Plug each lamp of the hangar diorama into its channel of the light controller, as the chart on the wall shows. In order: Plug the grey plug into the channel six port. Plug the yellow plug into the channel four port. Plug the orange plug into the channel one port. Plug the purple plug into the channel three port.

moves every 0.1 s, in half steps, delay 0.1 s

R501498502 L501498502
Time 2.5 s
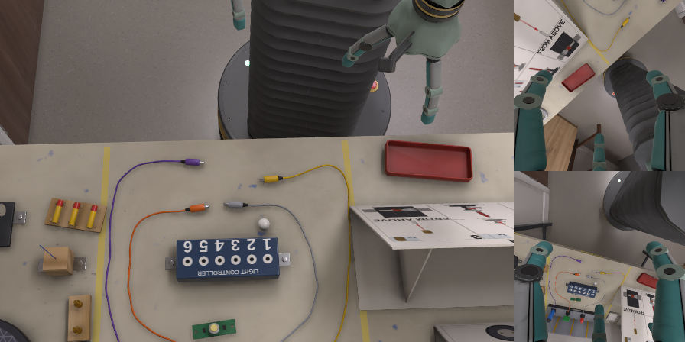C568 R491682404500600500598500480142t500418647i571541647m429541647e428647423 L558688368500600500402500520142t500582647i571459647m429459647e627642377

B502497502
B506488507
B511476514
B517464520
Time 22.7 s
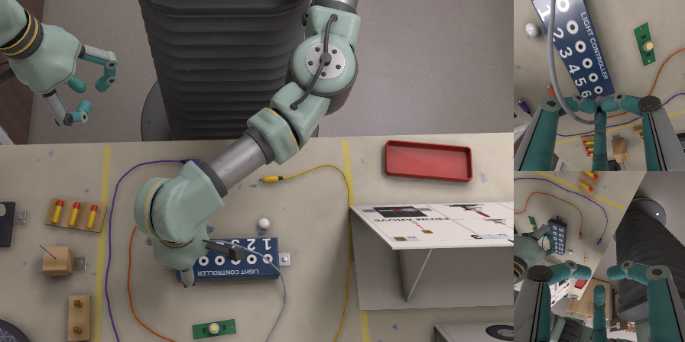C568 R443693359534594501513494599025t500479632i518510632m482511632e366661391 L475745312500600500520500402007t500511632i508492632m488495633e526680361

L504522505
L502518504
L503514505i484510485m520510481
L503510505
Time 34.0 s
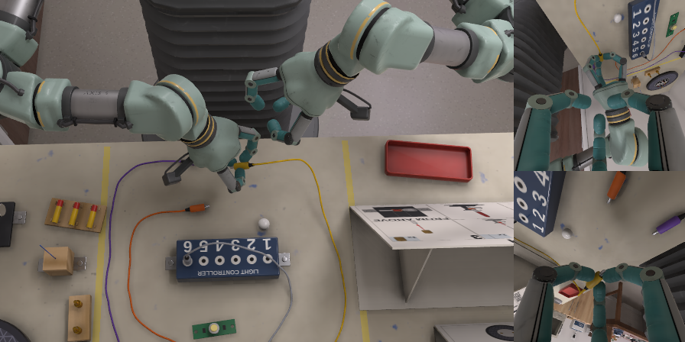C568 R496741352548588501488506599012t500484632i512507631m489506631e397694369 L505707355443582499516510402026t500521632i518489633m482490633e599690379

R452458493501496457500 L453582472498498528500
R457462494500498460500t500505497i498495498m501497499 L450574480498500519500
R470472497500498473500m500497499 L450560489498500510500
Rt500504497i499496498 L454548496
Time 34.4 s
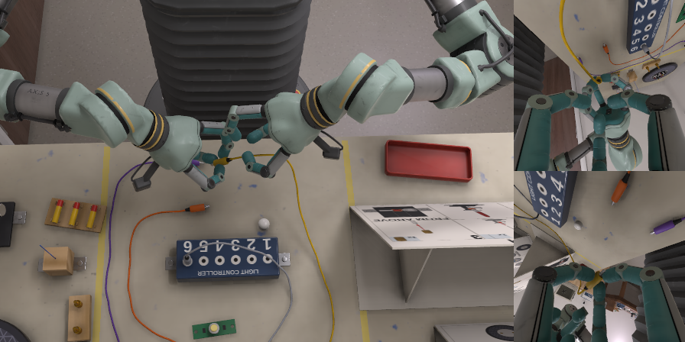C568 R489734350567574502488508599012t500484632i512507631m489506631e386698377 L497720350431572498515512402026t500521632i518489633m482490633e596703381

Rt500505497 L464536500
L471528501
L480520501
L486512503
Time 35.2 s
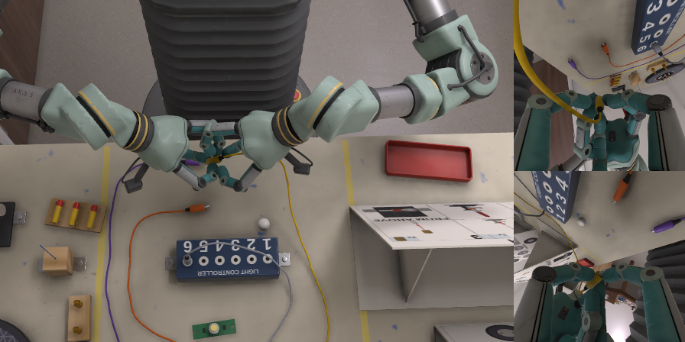C568 R487732350571571502488509599013t500484632i512507631m489507632e383700380 L488729349429571498515512402026t500521632i518489633m482490633e589710380

hold
Rt500506496 Lt500496500i496503500m504501500
Rm501495498 Lt500495500m505502500
Li496503500
Lt500496500i495503500m505502500
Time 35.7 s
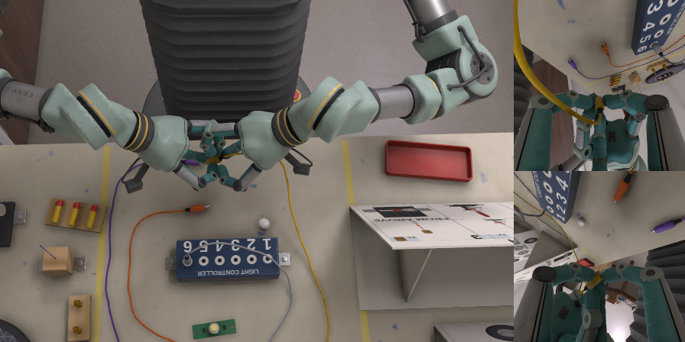C568 R487732350571571502488509599012t500484632i512507631m489506631e383700380 L488730349429571498515512402019t500517632i515491633m484492633e589710380

Lt500497500m505502500
Lt500496501i495503500m500499500
Lt500496500i500500499m500499499
Lt500500499i498501498m503501498
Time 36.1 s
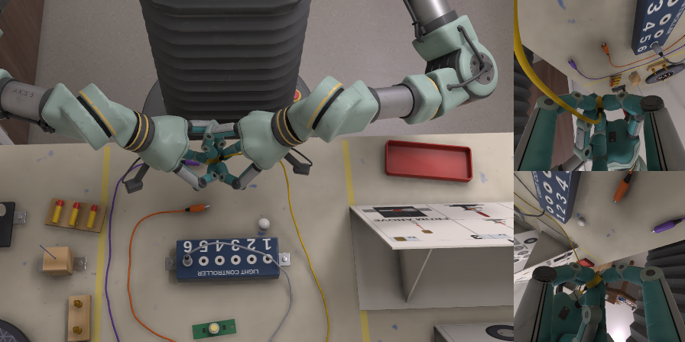C568 R487732350571571502488509599012t500484632i512507631m489506631e383699379 L488730349430571498515512402012t500514633i512494634m486493634e589710380

Lt500499498i495502496m508503496
Lt500496496i492504494m510505494
Rt500505497i499497499m499497500 Lt500494496i490505494m510505494
Lt500495497m509503495
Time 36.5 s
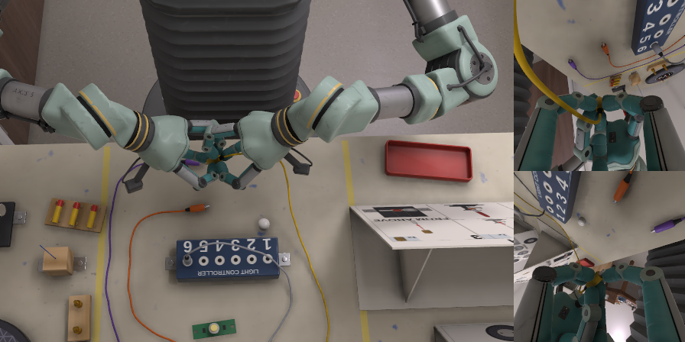C568 R487732350571571502488509599012t500484632i512507631m489506631e383699379 L488730349430571498515512402009t500513631i511495632m488495632e589710380

hold
Rt500506496i498496498m500497500 L499496503
Rm499497500 Lm509503495
hold
Rt500504497i499497499m499498500 Lt500493496i488505492m511505493
Rt500501499i500499500m500499500 Lt500487491i481509483m519509484
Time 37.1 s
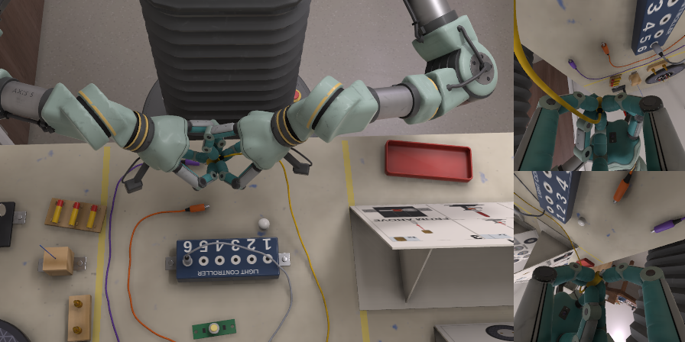C568 R487732350571571502488509599012t500484632i512507632m489507631e383699379 L488730349430571498515512402009t500512631i511496632m488495632e589710380

Rt500499500i501500500m499500500 Lt500483486i475512475m524512476
Rt500498500i502501500m498501500 Lt500483486i476512476m525513476
Rt500497500i503502500m497501500
Rt500496500i504502500m496502500 Lt500483487
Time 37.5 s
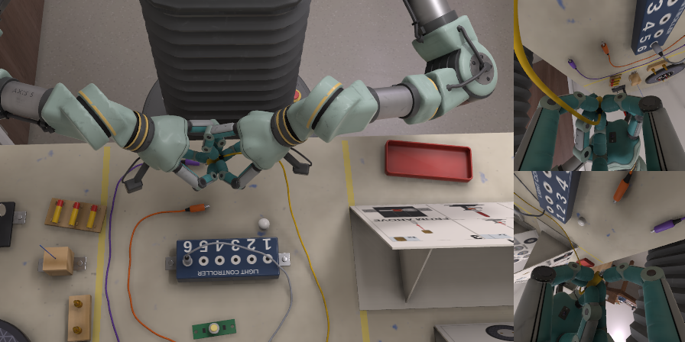C568 R487732350571571502488509599016t500482632i513508632m488508632e383699379 L488730349430571497515512402007t500512631i511496632m489495632e589710380

Rm496501500
Rt500499500 Li475511475m523514476
Rm497500500
hold
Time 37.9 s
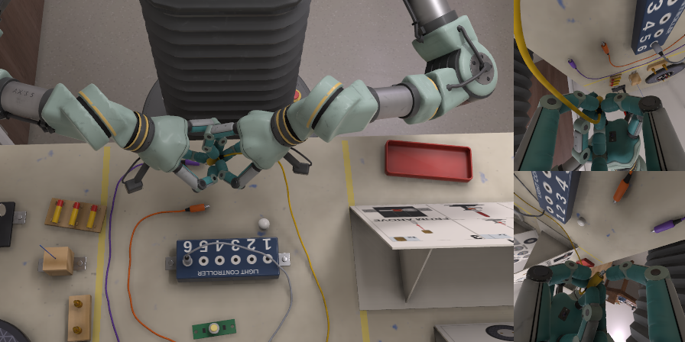C568 R487732350571571503488509599023t500479632i516509632m485510632e383699379 L488730349430571498515512402007t500511631i511497632m490494632e589710380

hold
R485490501
R465482502500502500500 L500498500
R442460504503504505500 L501500488499500489500
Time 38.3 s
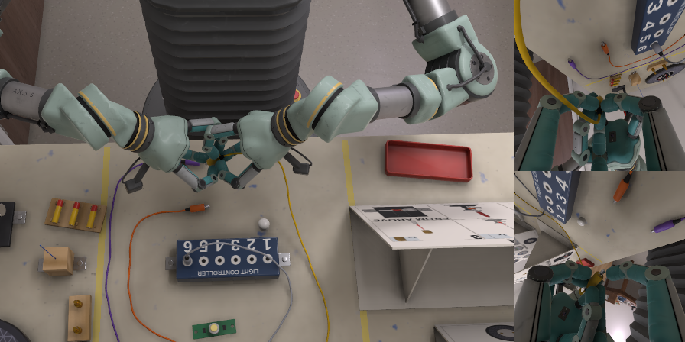C568 R486732350571571503488508599024t500479632i517510632m483510632e381699381 L488730349430571497515512402007t500511631i511497632m490494632e589710380

R428440508504506512500m501498499 L500502473500500478500
R432416516505510520500 L498502456501500466500
R443402524509516527500m501500500 L497502444502500459500
R454392529511518532500i501501500m499501500 L499504438500500455500
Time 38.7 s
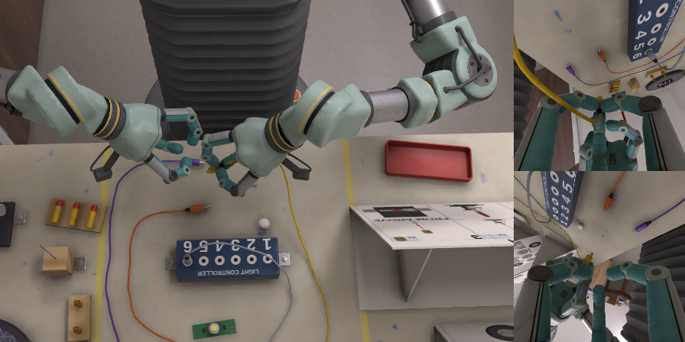C568 R475723351566575501491506599024t500479632i517510632m483509631e375691383 L488731345438578498517510402007t500511631i511497632m490494632e585704375

R457390530513520536500m499501501 L500504437502500454500
R447396528512518534500 L500504437501500453500i474511475m523515475
R435406526511518532500i501500501 L499504438501500453500
R414428520509514527500 L498508436499500453500t500482486i474512475m525514475
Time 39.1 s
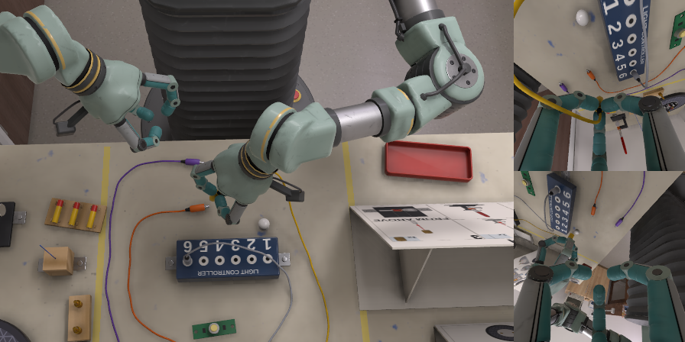C568 R464702356548588500505498600025t500479632i518510632m482510632e373669382 L488733331466594500519506402007t500511631i511497632m490494632e568686363

R402450513506512522500 L498514436500500455500
R408470507505508515500 L500528433500500460500
R429482506505506511500 L501540435500500464500
R462490503 L503542447
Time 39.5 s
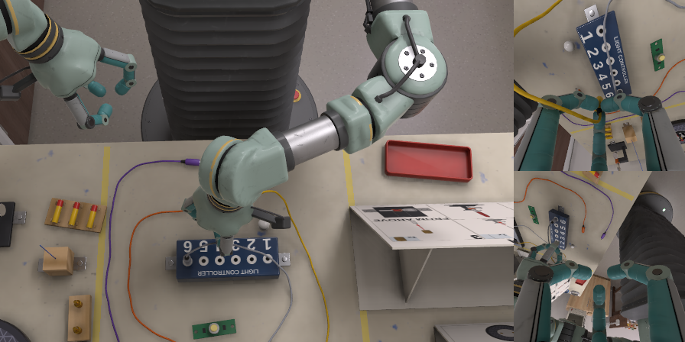C568 R448694358537593500512495599026t500479632i518510633m482510632e368662389 L488736321490600500519502402007t500511631i511496632m490494632e553678359

L504536467497500490500
L506522486
hold
L501498502
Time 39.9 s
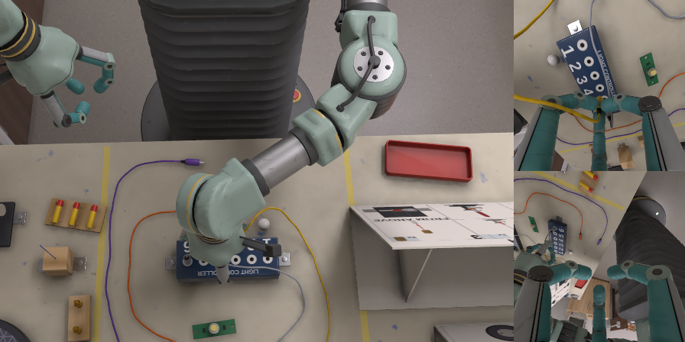C568 R443693358535594501514493599026t500479632i518510633m482510632e366661391 L489743313500600500520500402007t500511632i511496632m490494632e543679359

hold
hold
L502498504
hold
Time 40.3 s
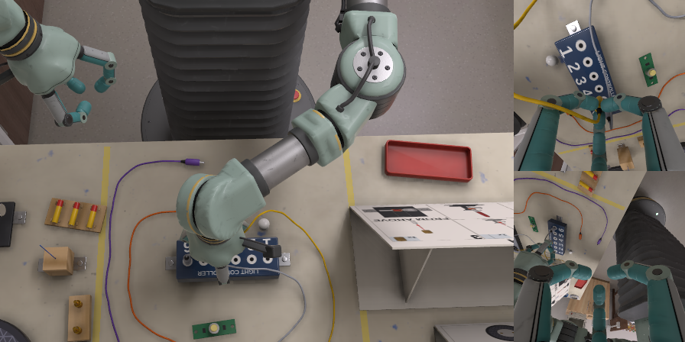C568 R443693359535594501513494599026t500479632i518510633m482510632e366661391 L489743313500600500520500402007t500511632i511496632m490494632e542679359

R505498502
R505498502
hold
hold
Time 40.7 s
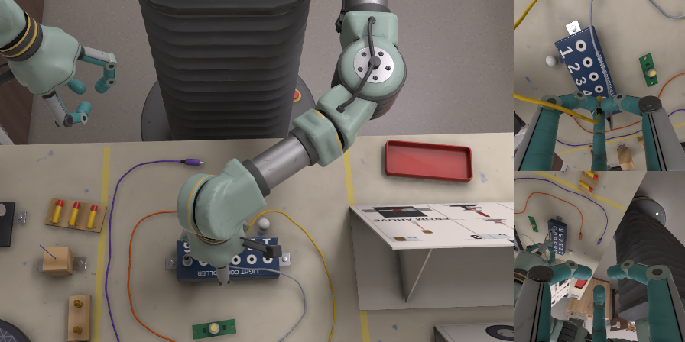C568 R443693358535594501513494599026t500479632i518510633m482510632e366661391 L489743313500600500520500402007t500511632i511496632m490494632e543679359

L504512503502500499500
L504524503
L504530503
L504524503
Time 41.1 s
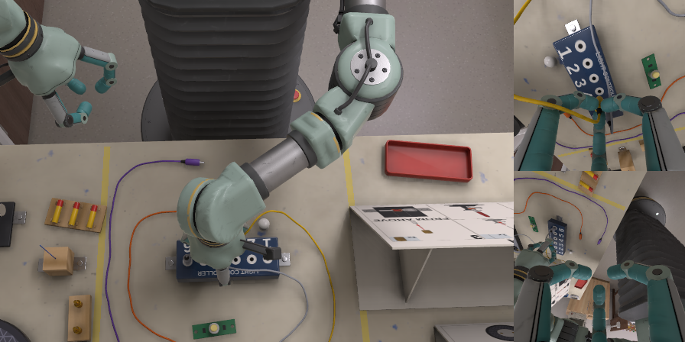C568 R443693358535594501513494599026t500479632i518510633m482510632e366661391 L489747313500600501520501402007t500511632i511496632m490494632e542681359

L504518503
L504514503
L504510503
L502504504
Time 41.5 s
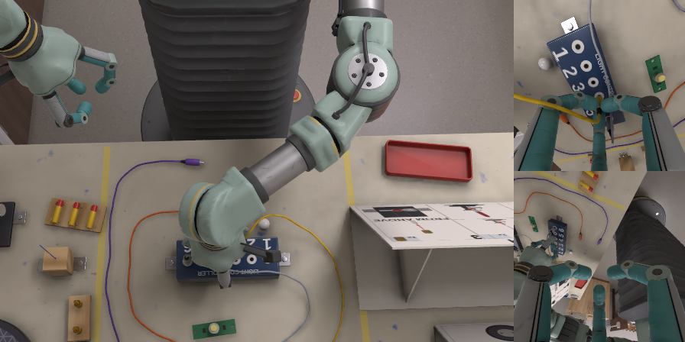C568 R443693359535594501513494599026t500479632i518510633m482510632e366661391 L489750313500600500520500402007t500511631i511496632m490494632e541683360

hold
hold
L502508504
L502516504
L502522504
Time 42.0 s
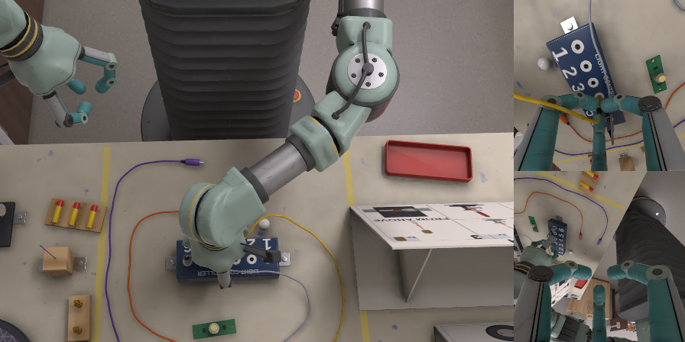C568 R443693359535594501513494599026t500479632i518510633m482510632e366661391 L489750313500600500520500402007t500511631i511496632m490494632e541683360

L502526504
L502526504
hold
hold
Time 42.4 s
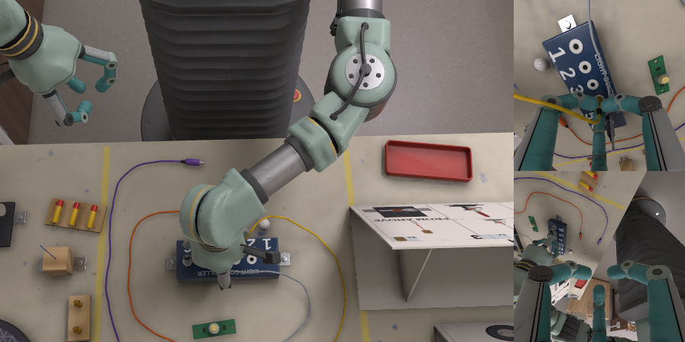C568 R443693359535594501513494599026t500479632i518510633m482510632e366661391 L489752313500600500520500402007t500511631i511496632m490494632e541684360

L502508504
L502500504
L502496504
L502494504
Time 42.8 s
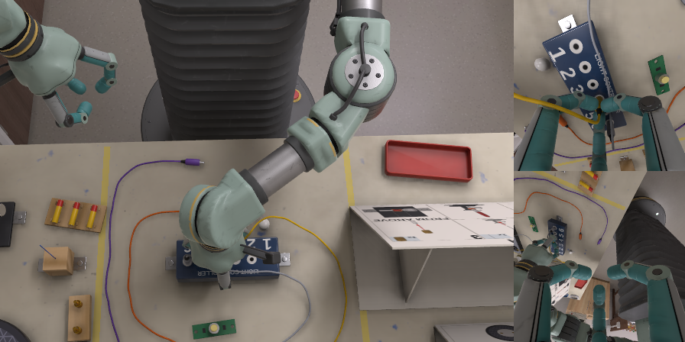C568 R443693358535594502513493599026t500479632i518510633m482510632e366661391 L489752313501600501520500402007t500511631i511496632m490494632e541684360

hold
hold
Lt500482485i473513474m525515474
L502494504
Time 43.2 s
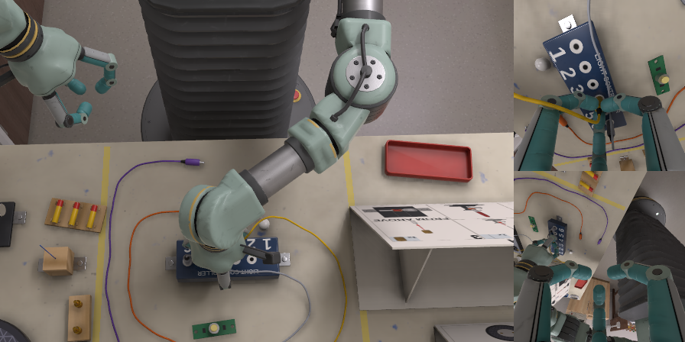C568 R443693358535594501513494599026t500479632i518510633m482510632e366661391 L489752313501600501520500402007t500511632i511496632m490494633e541684360

L504492505
hold
hold
hold
L504498503t500483486i475512475m524514475
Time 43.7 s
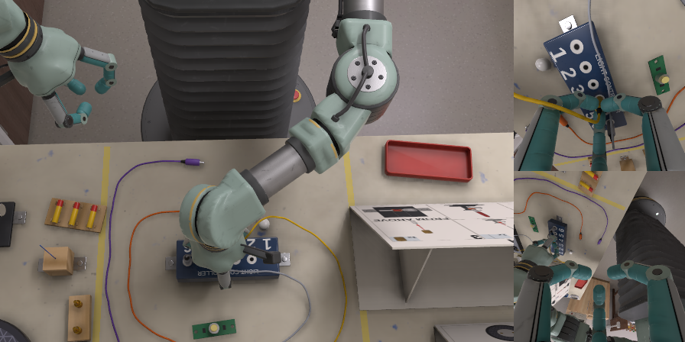C568 R443693358535594501513494599026t500479632i518510633m482510632e366661391 L489752313500600501520500402007t500511632i511497633m490494633e542684360

L504504503t500492493i485506487m514508487
Lt500504499i500497497m499500497
Lt500510501i507493500m492496500
Lt500511502i508492501m491495501
Li508493502m491495502
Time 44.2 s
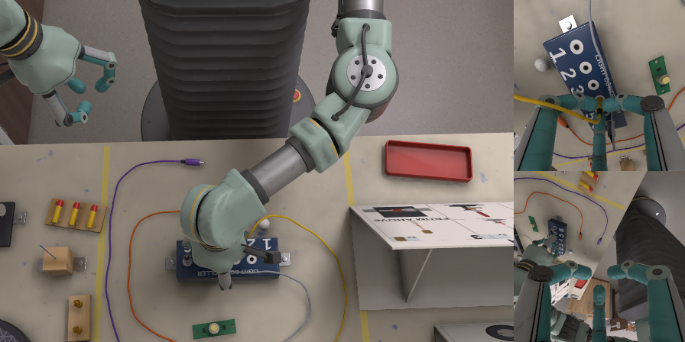C568 R443693359535594501513494599026t500479632i518510633m482510632e366661391 L489752313500600500520500402012t500515631i512494631m488493631e541684360

Lt500502501i503498501m497498501
Lt500499500
hold
hold
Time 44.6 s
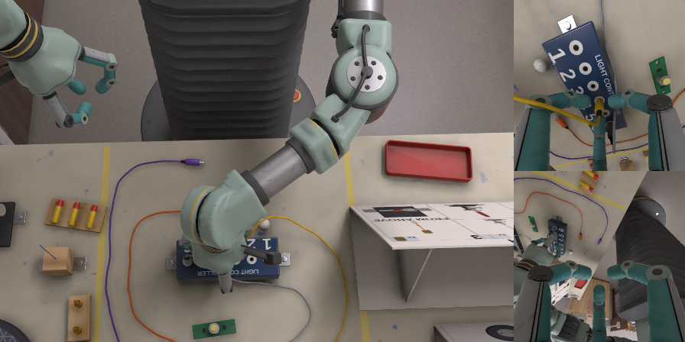C568 R443693358535594501513494599026t500479632i518510633m482510632e366661391 L489753313500600500520500402028t500522633i519489633m481489633e541684360

hold
L502500504
hold
hold
L504498503
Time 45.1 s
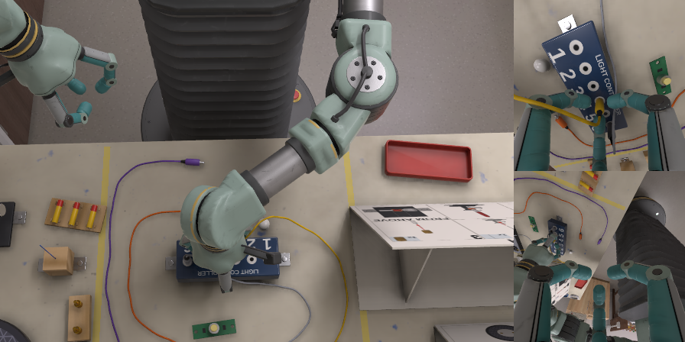C568 R443693358535594501513494599026t500479632i518510633m482510632e366661391 L489753313500600500520500402026t500521633i518489633m481489633e541685360

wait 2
L502478504
L502456504
L501426506
L497412513
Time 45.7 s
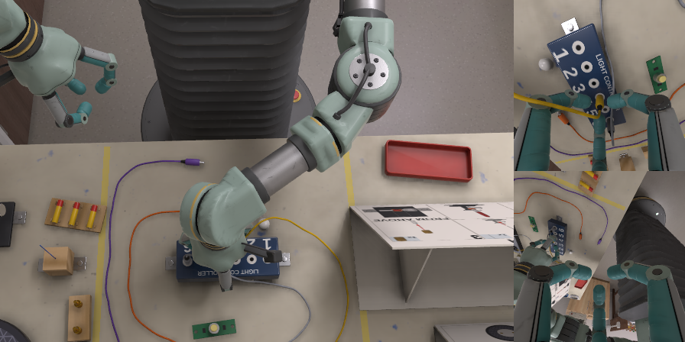C568 R443693358535594501513494599026t500479632i518510633m482510632e366661391 L490749313501600500520500402026t500521633i518489633m481489633e542683360

L489418537
L479440562500502500500e515478499
L474484582e518506500
L470520588e513532503
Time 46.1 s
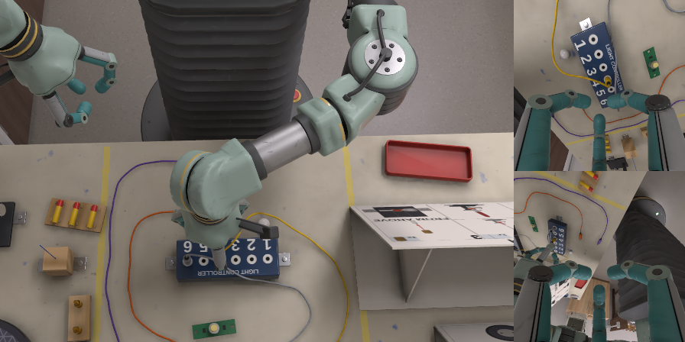C568 R443693359535594501513494599026t500479632i518510633m482510632e366661391 L486736322500600500519500402026t500521633i519489633m481489633e546675359

L471548590500502500500
L470550584501504502500
L475544571
L483532555
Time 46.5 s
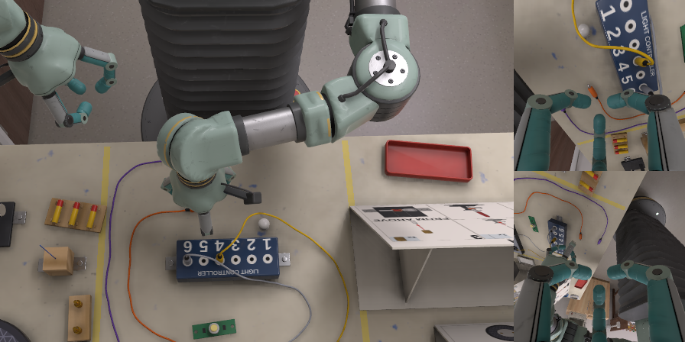C568 R443693358535594501513494599026t500479632i518510633m482510632e366661391 L481745337500600500517500401026t500521633i519489633m481489633e547683360

L492518533
hold
hold
hold
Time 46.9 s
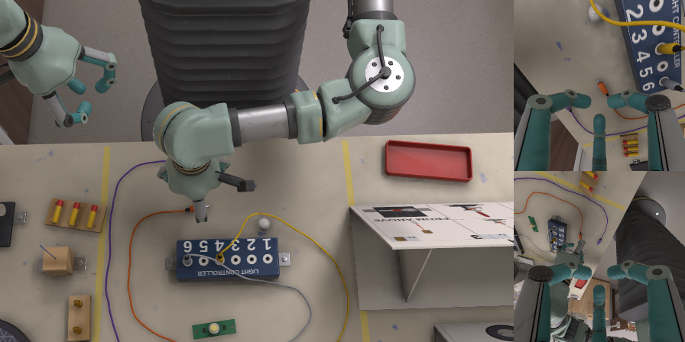C568 R443693358535594501513494599026t500479632i518510633m482510632e366661391 L479747341500600500517500401026t500521633i519489633m481489633e547685360

L501520502
L500544504
L500564504
L501566502
L501558502
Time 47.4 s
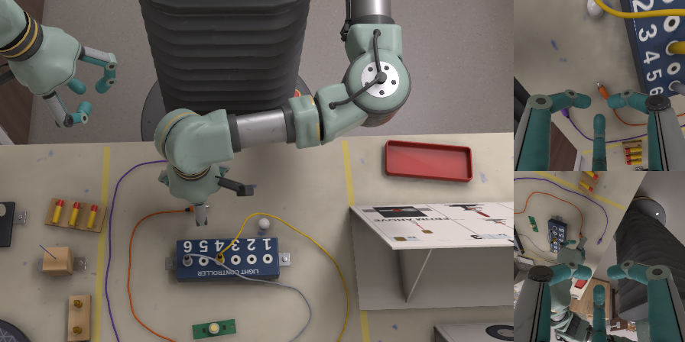C568 R443693358535594501513494599026t500479632i518510633m482510632e366661391 L479756341500600500517500401026t500521633i519489633m481489633e546691361

L502544504
L501528502
L501518502
L501508502
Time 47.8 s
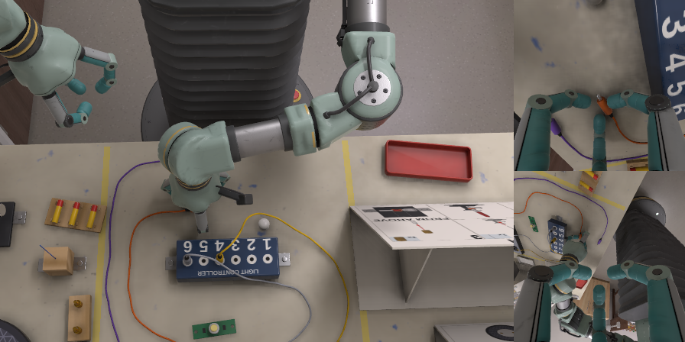C568 R443693358535594501513494599026t500479632i518510633m482510632e366661391 L479764341500600500517500401026t500521633i519489633m481489633e546696362

Lm501500500
hold
hold
Lt500495500i496503500m504503500
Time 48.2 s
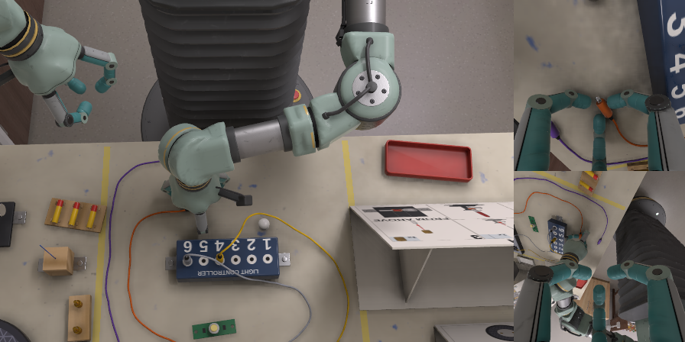C568 R443693359535594501513494599026t500479632i518510633m482510632e366661391 L479764341500600500517500401026t500521633i518489632m482489633e546696362

hold
Li496502500m504502500
Lt500497500i496502500m504502500
Lt500502500i496502500m499500500
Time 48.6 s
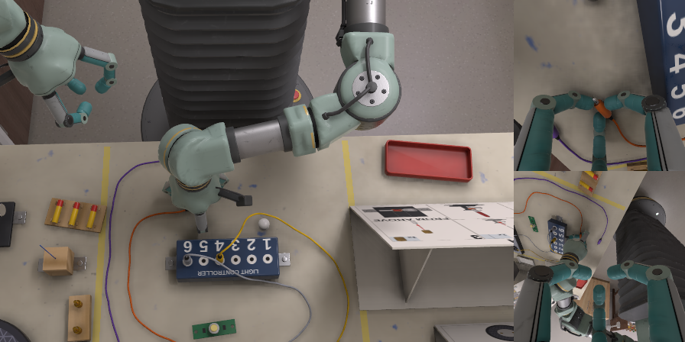C568 R443693359535594501513494599026t500479632i518510633m482510632e366661391 L479764341500600500517500401017t500516632i514492632m486492632e546696362

Li498501500
Lt500499499i498501499m502502499
Lt500495498i497502497m506503497
Lt500494497i495503496m508504496
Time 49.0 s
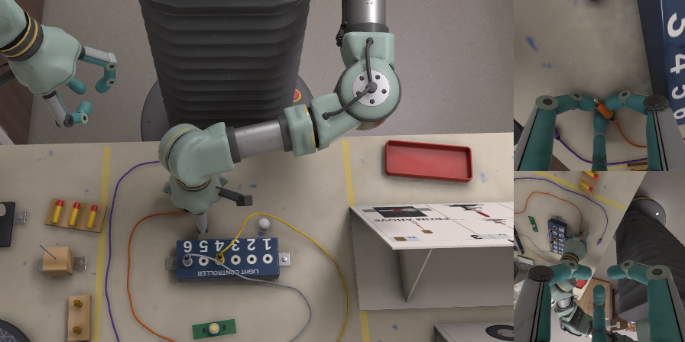C568 R443693359535594501513494599026t500479632i518510633m482510632e366661391 L479764341500600500517500401016t500517632i512492632m486492632e546696362

hold
Lt500495498i496504497m504504497
Li498504498m501503499
Lt500497499i499504499m499503500
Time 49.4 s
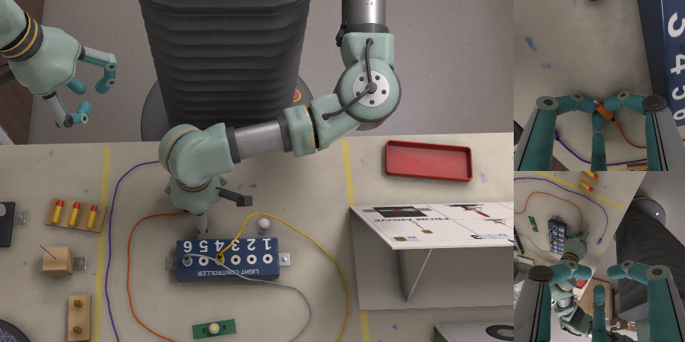C568 R443693358535594501513494599026t500479632i518510633m482510632e366661391 L479765341500600500517500401011t500516631i511493631m491493630e546696362

Lt500496499i498504499m500503500
Lt500495498i497505498m501504499
hold
R512498501 L504492503
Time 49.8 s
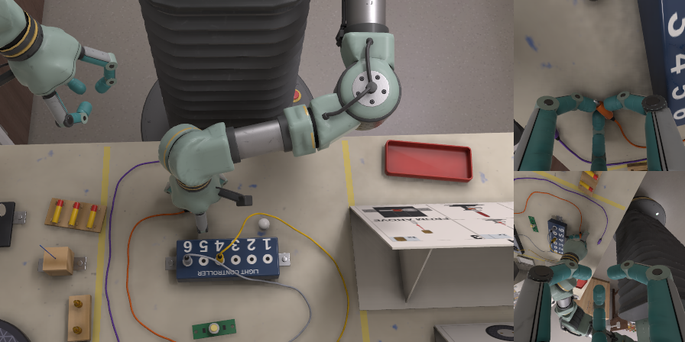C568 R443693359535594501513494599026t500479632i518510633m482510632e366661391 L479765341500600500517500401011t500516632i511493631m490493631e546696362

R523502497498500496500 L504478503m501504498
R544504494499500494500 L506456504498502505500i499504498m500504499
R560508491499500489500 L510436506497506517500t500496498i500503499m499503500
R574514488500500487500 L518428509494510529500t500496497
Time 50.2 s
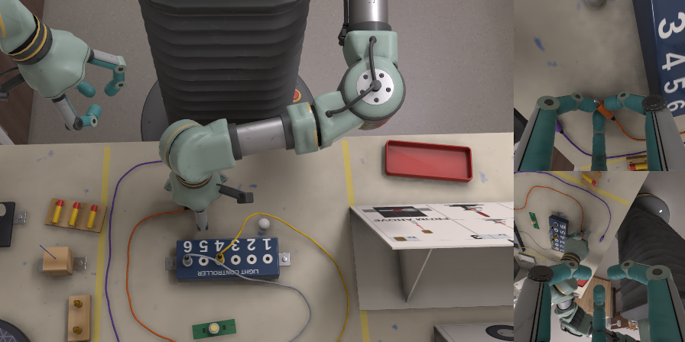C568 R450694357538593501513493599026t500479632i518510633m482510632e369662387 L479758341496600499516500401011t500516632i511493631m490493631e549693362

R581522484500500482500 L523432511494512538500t500495497
R582532480499500480500 L524442513493514541500i499504498
R573544475499500476500 L521448512493514541500t500494497i499505498m500504499
R560556473499500471500 L521452512493514541500t500493496i498505497m501504498
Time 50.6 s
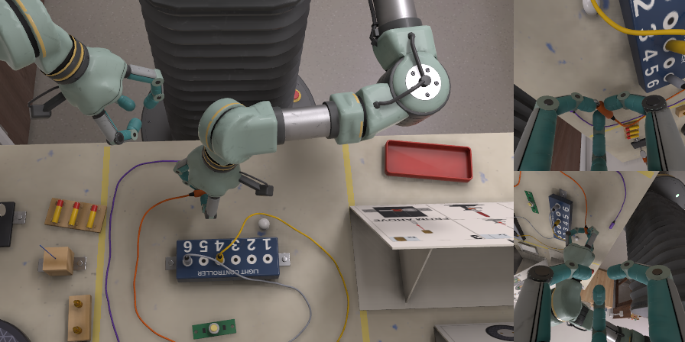C568 R463699354547588501512492599026t500479632i518510633m482510632e374667382 L482748343475597497509499400012t500516632i511493631m489493631e562694363

R548566472500502469500 L521454512494514543500
R544572472501502470500 L521456512493514544500t500494496
R542572473499502471500 L521456512493514544500
R545570478499500476500 L522456514494514543500
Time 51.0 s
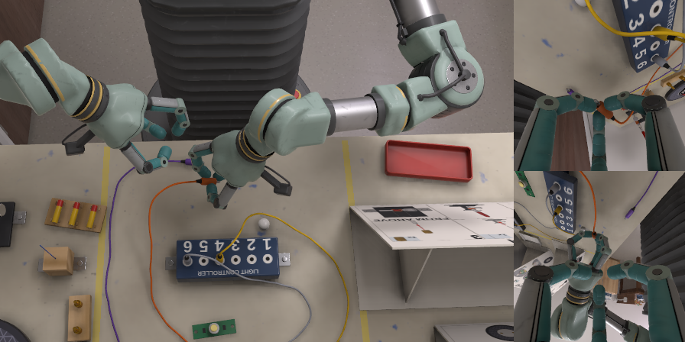C568 R472711348562578502511489599026t500479632i518510633m482510632e376681380 L485740344450586496500496400011t500516632i511493631m490493631e578699370

R546564484498500483500 L523456511494514543500t500495497i499504499m499504499
R546554493499500489500 L518464509494510534500t500496498i501503500m498503500
R544546498 Lt500495497i500504499m499503500
R539540503 L504492505499502507500i500503499m499503500
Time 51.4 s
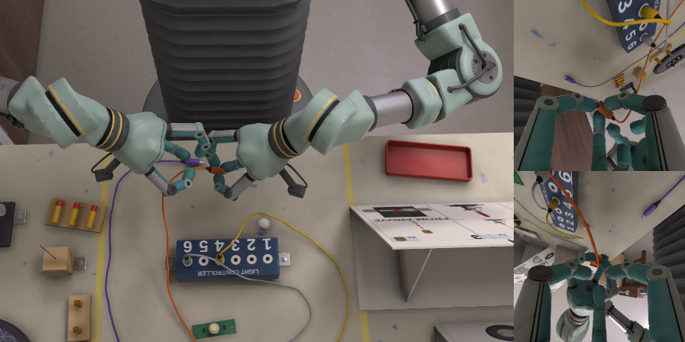C568 R481723345570571502510488599026t500479632i518510633m482510632e380693380 L488733346431572498494492401012t500516632i511493631m489493631e589706378

R535532503
R526524503
R519516502
R511510504 L499496503
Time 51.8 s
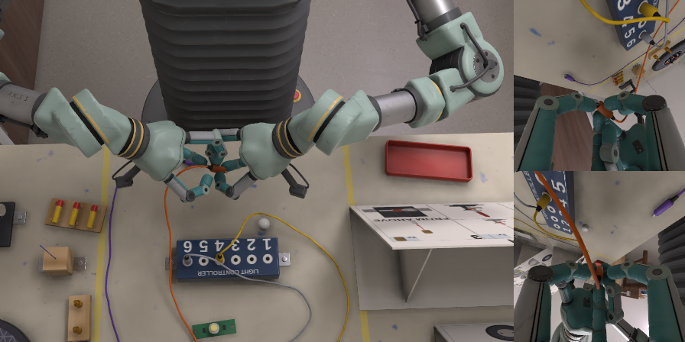C568 R487729345570571501510488599026t500479632i518510633m482510632e385699378 L488732346429571499494492401012t500516632i511493631m489493631e590707379

L499496503
Rm500501500
Lt500493496i499505499m500504499
Lt500493495i498505498m501505498
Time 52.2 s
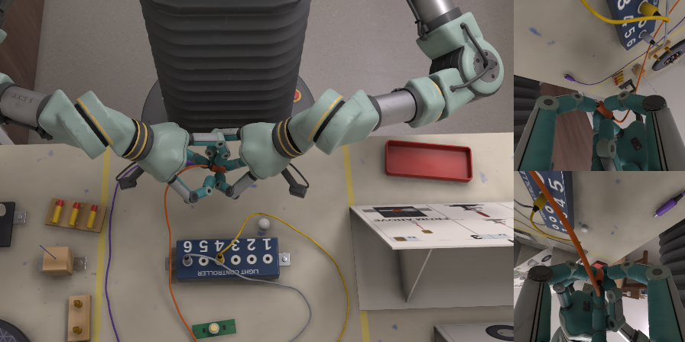C568 R487730345571571501510488599026t500479632i518510633m482510632e385699378 L488732346429571498494491401012t500516632i511493631m489493631e590707379

hold
Lt500494496
Rm500502501 Lm500505499
Rt500505500i495498499m504499500
Rm504498500
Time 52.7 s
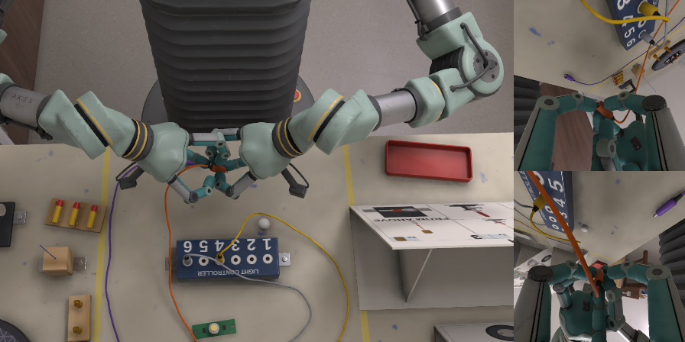C568 R487730345571571502510488599024t500480632i518510633m482510633e385699378 L488732346429571498494491401011t500516632i511493631m490493631e590707379

Ri495498500m505498500
Rt500504500i496498500m505498500
Ri496497500m505498500
R501498502t500504500i496497500m505498499
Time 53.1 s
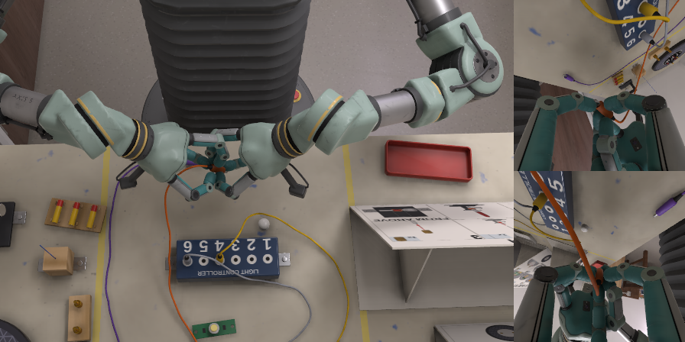C568 R488730345570571501510488599013t500486632i512507633m486507633e385699378 L488732346429571498494491401011t500516632i511493631m490493631e590707379

Rt500504500i496497500m506498499
Rt500499500i495498500m504499499
Ri494498499m501500499
Rt500501499i497500498m503499498
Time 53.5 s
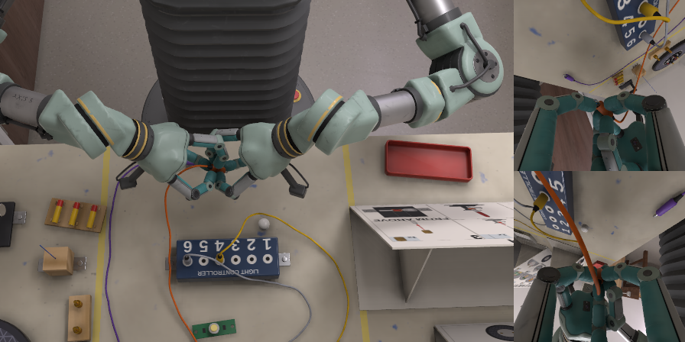C568 R487730345570571501510488599011t500486633i511505634m487506634e385699378 L488732346430571498494492401011t500516632i511493631m490494631e590707379

Rt500505498i494498496m507497496
Rt500507496i492496493m511496493
Rt500505497m510496494
hold
